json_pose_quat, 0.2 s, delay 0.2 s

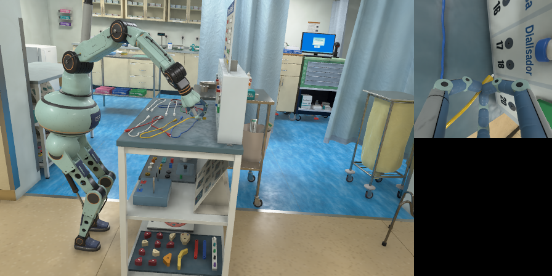R 658 -266 935, 50 23 -84, 76 -58 29, 2, tips 0 -10 132, 5 3 129, -9 7 133. Base. Camera 687 -1699 1336, 0 94 -33, 100 2 7
{"arm": {"position": [0.658, -0.266, 0.935], "rotation": [0.019, 0.842, 0.458, 0.285], "gripper": 0.002, "thumb": [0.000, -0.010, 0.132], "index": [0.005, 0.003, 0.129], "middle": [-0.009, 0.007, 0.133]}, "base": [0.000, 0.000, 0.000]}

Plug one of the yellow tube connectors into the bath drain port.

{"arm": {"position": [0.624, -0.295, 0.956], "rotation": [0.144, 0.867, 0.447, 0.167], "gripper": 0.000, "thumb": [0.000, 0.000, 0.126], "index": [-0.002, -0.001, 0.124], "middle": [0.004, -0.002, 0.122]}}
